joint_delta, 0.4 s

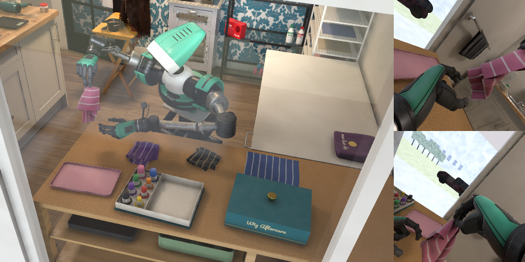R joints 146 44 -88 92 89 -53 30, 647 -70 1145, 43 26 -86, 76 42 50, 0, tips 15 42 123, 24 52 124, 7 52 124, -10 43 56, -22 41 51. L joints 116 54 -98 115 13 -16 166, 623 -6 958, 14 -98 -15, -99 -15 0, 50, tips 15 -15 125, 24 -79 125, 6 -79 125, -10 -40 66, -21 -39 59. Torso joints 89. Base. Camera 1556 1143 1993, -67 -46 -59, -60 79 7

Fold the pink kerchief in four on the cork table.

R513492486509461488556500t502514494i498494498m499493496r500500500l501500500 L483501519509515476477501t500500500i500500500r500500500l500500499 B500500500
